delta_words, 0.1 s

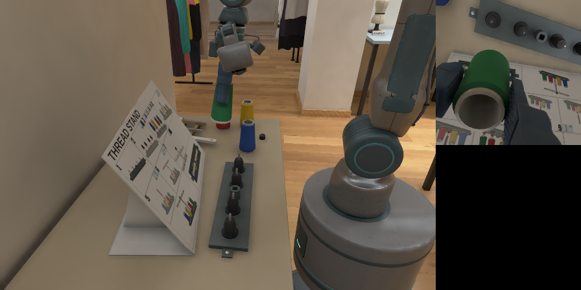R 6 292 725, -14 99 -5, -12 -7 -99, 48. Base. Camera 558, -1 51 86, 100 2 0

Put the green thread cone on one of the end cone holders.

R right 24 down 52 away 7 cw 1 tipright 3 close 10 B500500500
